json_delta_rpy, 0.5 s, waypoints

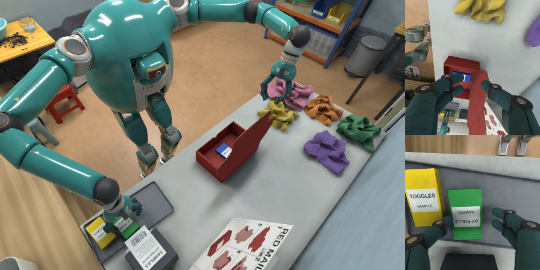R 463 -424 812, 0 -1 -100, -4 100 -1, 67, tips 0 -42 145, 12 42 147, -12 42 147. L 567 242 1008, 4 -34 -94, 99 14 -1, 29, tips 0 23 145, 12 -22 147, -12 -22 147. Base. Camera 823 -435 1633, -41 45 -79, 72 69 2

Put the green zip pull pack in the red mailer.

{"right": {"position": {"x": -0.3, "y": 3.7, "z": -9.4}, "thumb": {"thumb_x": 0.0, "thumb_y": 0.8, "thumb_z": 0.7}, "index": {"index_x": 0.0, "index_y": 0.3, "index_z": -0.1}, "middle": {"middle_x": 0.0, "middle_y": 0.5, "middle_z": 0.0}}, "left": {"position": {"x": 0.0, "y": -0.1, "z": -0.3}, "thumb": {"thumb_x": 0.0, "thumb_y": 0.1, "thumb_z": 0.0}, "index": {"index_x": 0.0, "index_y": -0.3, "index_z": -0.1}, "middle": {"middle_x": 0.0, "middle_y": 0.4, "middle_z": 0.1}}}
